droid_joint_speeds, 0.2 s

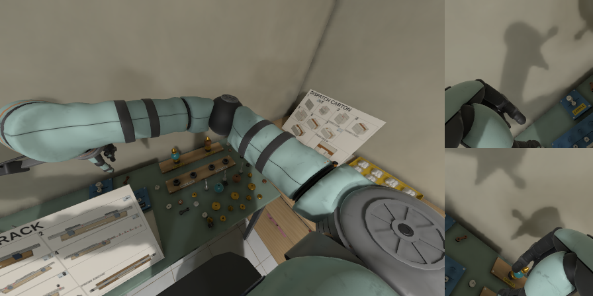R joints 95 18 -62 95 105 -137 147, 458 76 336, 0 1 -100, 99 -16 0, 14, tips 13 21 104, 13 58 105, 6 37 62. L joints 84 91 -49 125 115 -104 96, 434 277 426, 0 0 -100, -99 -12 0, 14, tips 13 -21 104, 13 -58 105, 6 -37 62. Torso joints 294. Base. Head -30 41. Camera 106 -43 646, 60 -38 -70, -50 -87 4

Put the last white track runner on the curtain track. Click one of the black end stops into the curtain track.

[0.00, -0.02, 0.00, -0.02, -0.01, 0.00, -0.01, 0.83, 0.000, 0.000, 0.000, 0.000, 0.000, 0.000, 0.000, 0.000, 0.000, -0.02, 0.01, 0.00, -0.01, -0.01, 0.02, -0.02, 0.83, 0.000, 0.000, 0.000, 0.000, 0.000, 0.000, 0.000, 0.000, 0.000, 0.000, -0.001, -0.174, 0.00, 0.00, 0.00]
